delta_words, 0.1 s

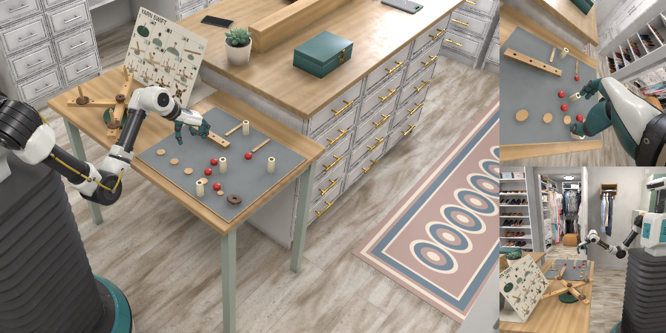R -174 1107 1313, 3 100 -4, 88 -1 48, 64, tips 15 7 125, 24 87 126, 6 86 125, -10 41 65, -22 39 59. Base. Camera 2088, 1 69 73, 100 -2 0

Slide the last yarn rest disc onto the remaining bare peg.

R right 7 down 3 near 6 tipnear 1 cw 3 open 1t500500500i500501500m500500500r500500500l500500499 B500500500
